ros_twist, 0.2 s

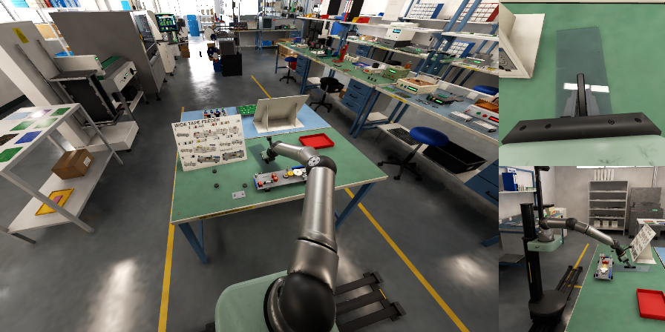R 819 -156 822, 58 10 -81, 18 -98 0, 14. Base. Camera 13 132 1567, 70 -16 -70, -22 -98 0

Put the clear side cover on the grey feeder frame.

twist: {linear: {x: 0.088, y: 0.000, z: 0.001}, angular: {x: 0.00, y: 0.00, z: 0.00}}
gripper: {position: 0.000}
cmd_vel: {linear: {x: 0.000, y: 0.000}, angular: {z: 0.00}}
